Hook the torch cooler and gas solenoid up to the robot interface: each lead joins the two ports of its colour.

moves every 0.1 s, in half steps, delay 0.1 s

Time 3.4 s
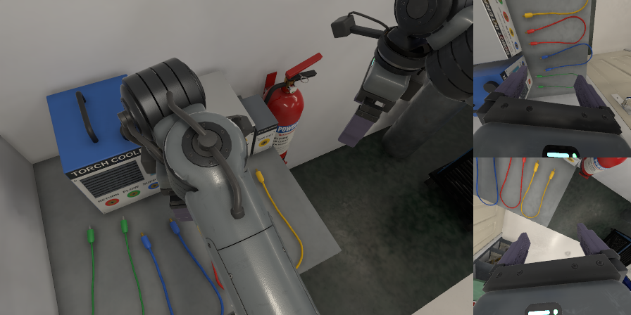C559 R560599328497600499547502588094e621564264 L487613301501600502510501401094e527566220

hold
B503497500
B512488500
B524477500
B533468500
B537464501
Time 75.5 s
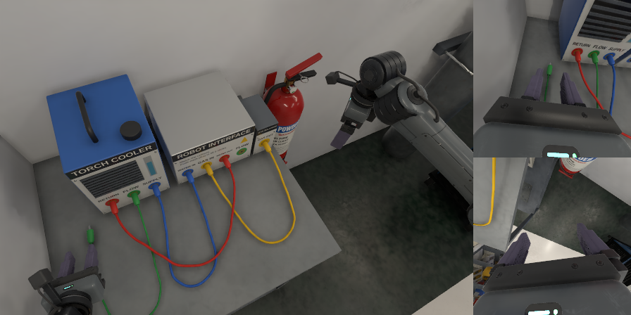C559 R583659365497600499547502588094e639626297 L425672288472553580594499533037e484591183

L500500500
L500500500
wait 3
L494518519
L487536540500500502500
L484546556
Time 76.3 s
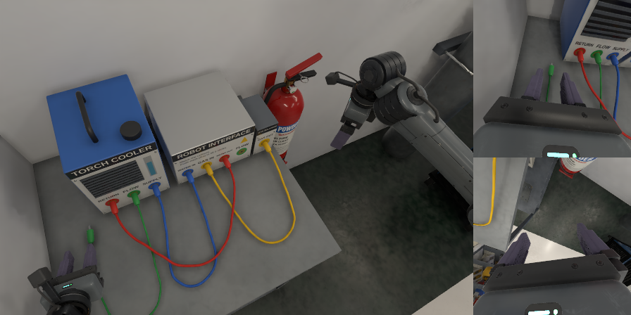C559 R583659365497600499547502588094e639626297 L423675291472554580594499533037e484593186

L481550557
L483550548
L488546534
L491534521
L495522511
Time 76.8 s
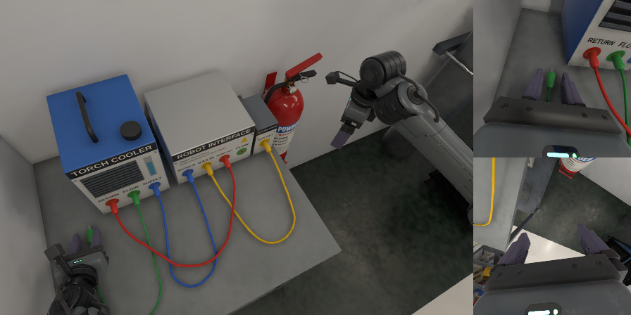C559 R583659365497600499547502588094e639626297 L420688303472553580594500533037e490607208

L497510505
hold
hold
L500500498498498500464
hold
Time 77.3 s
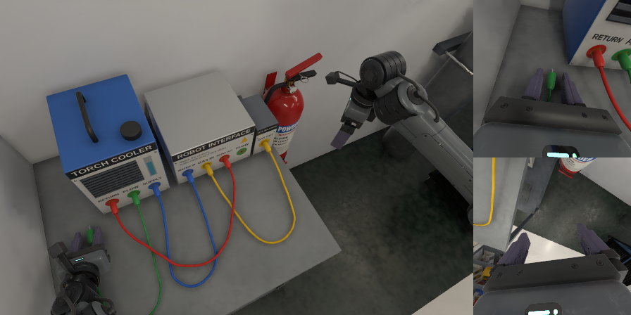C559 R583659365497600499547502588094e639626297 L419690304472553580594500534037e493609214

L500502500500500500500
hold
hold
hold
hold
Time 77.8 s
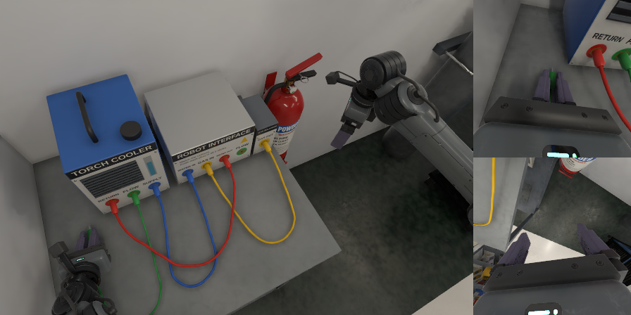C559 R583659365497600499547502588094e639626297 L419690304471554579594500534014e493609213

hold
L510468500
L520436502
L525414499
L534404505
L544404512
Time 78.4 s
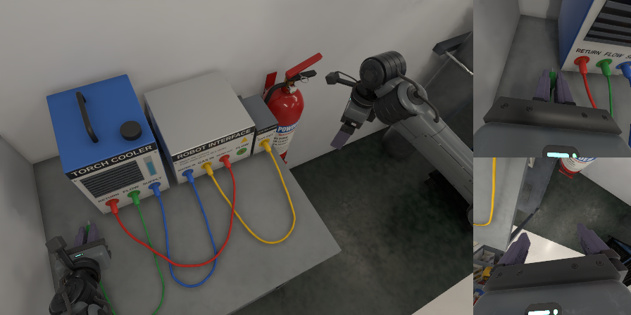C559 R583659365497600499547503588094e639626297 L424676304471554579594500534014e485597197

L556412516
L570432524500500500500
L583450533500498500500e493472484
L592472539
L593488541500498500500
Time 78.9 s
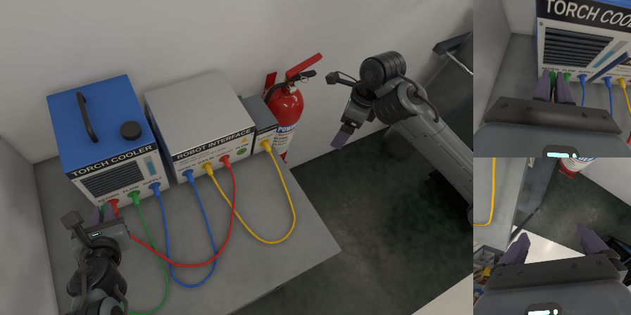C559 R583659365497600499547503588094e639626297 L440657310470554579594501535014e482588189

L596498540500496500500
L597500542
L597500542500496500500
L597500542
L597500542500498498500
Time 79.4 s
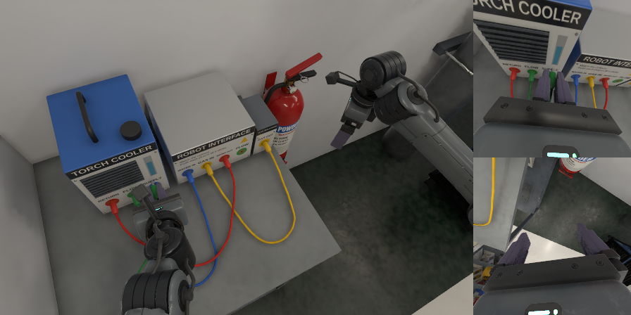C559 R583659365497600499547502588094e639626297 L469656322467554578592501538014e483594196

L595500542500496498500
L595500542
L595502542500498500500
L595502542500496502500e521528560
L595506544
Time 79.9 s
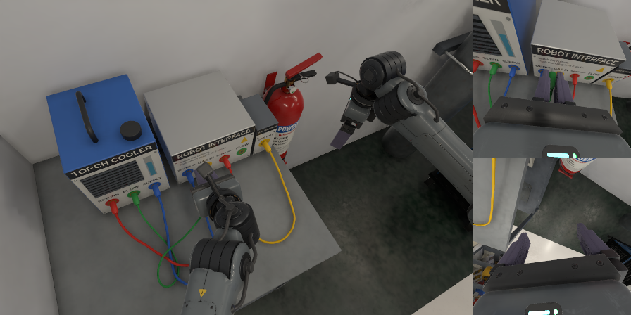C559 R583659365497600499547502588094e639626297 L496656334466554577591500541014e488602210

L590520549502498500500
L579538550
L562556551500498500500
L544570551
L527572545
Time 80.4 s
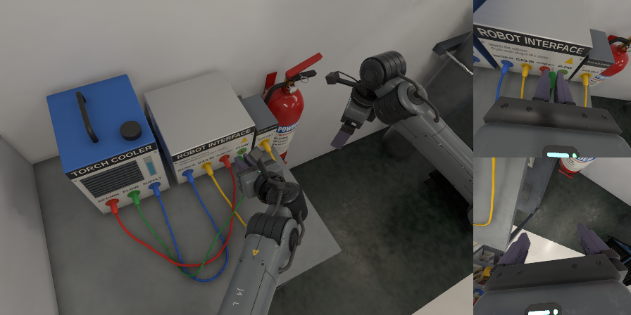C559 R583659365497600499547502588094e639626297 L517666347464554576590500543014e500612229

L515562534
L507546522
L503530513
L501516506
hold
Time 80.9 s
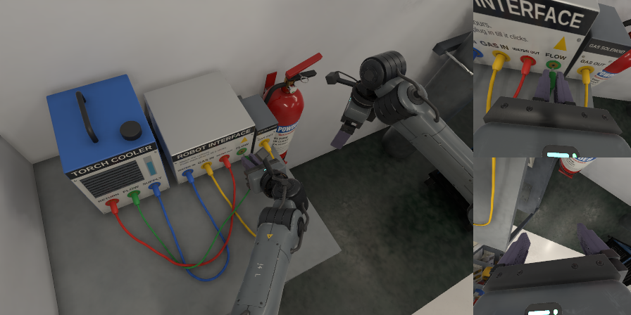C559 R583659365497600499547502588094e639626297 L520679355464554576590500543014e508616236

hold
hold
hold
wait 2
L496500507500498500500
L493500515
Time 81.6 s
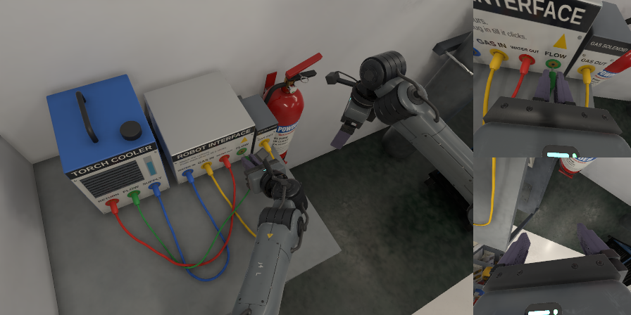C559 R583659365497600499547502588094e639626297 L520680355464554576590500543014e508616236

L492498519
L492498519500500498500
L490498518
L489498520
L489496522
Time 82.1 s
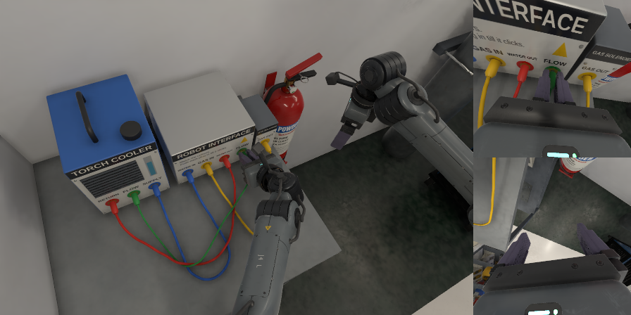C559 R583659365497600499547502588094e639626297 L519680359464554576590500543014e510616238

L487496524
L489496520
L490496516
L494496507
L500498498
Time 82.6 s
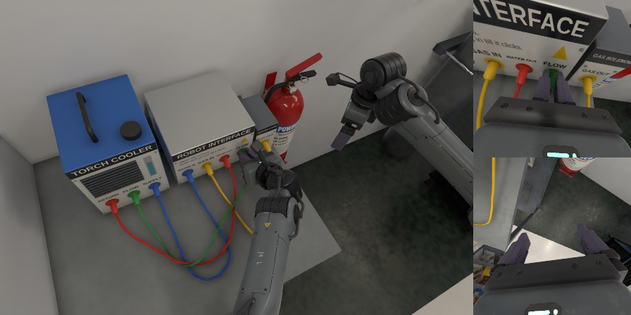C559 R584659364497600499547503588094e639626297 L518680360464555575590500543014e510615240

L501498496
hold
hold
L500500500500500500500
hold
hold
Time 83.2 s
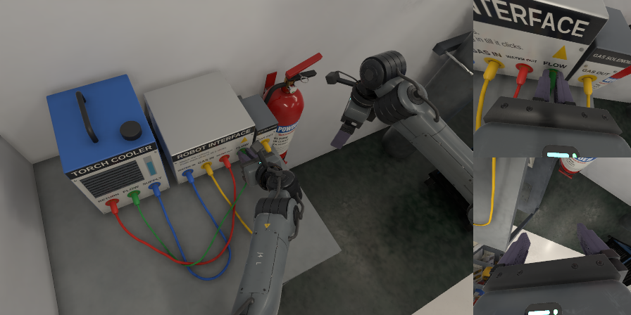C559 R583659365497600499547502588094e639626297 L518680360464554576590500543014e510616239

hold
L500500498500500500522
hold
hold
hold
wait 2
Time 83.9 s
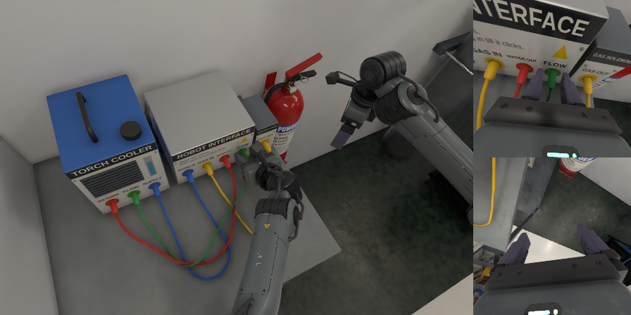C559 R583659365497600499547502588094e639626297 L518680360464554576590500543036e510616239

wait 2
L509476479
L520452457502498500534
L525440444
L530436437
L531434435
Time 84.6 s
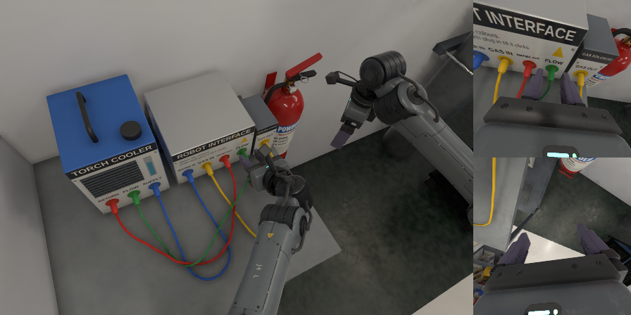C559 R583659365497600499547503588094e639626297 L522671352463554576590499544036e504613233

L531436435
L527444443
L523454452
L516468465
L511480478
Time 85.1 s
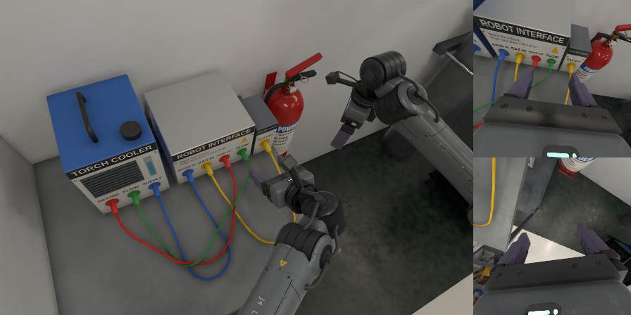C559 R583659365497600499547503588094e639626297 L530655335463554576590499544070e495609223

L507490489
hold
hold
hold
hold
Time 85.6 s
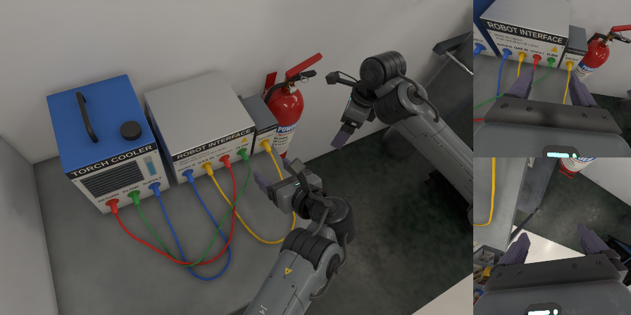C559 R583659365497600499547502588094e639626297 L531652332463554576590499544070e494608222

hold
hold
hold
hold
hold
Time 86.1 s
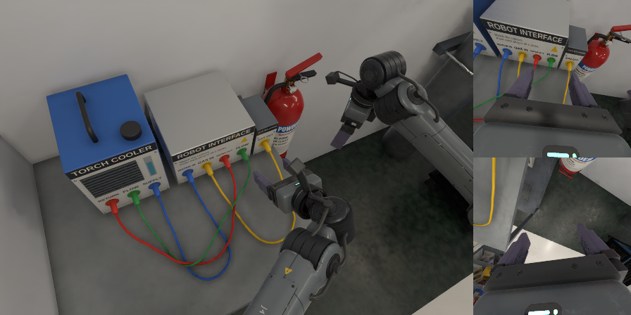C559 R583659365497600499547502588094e639626297 L531652332463554576590499544070e494608222

done
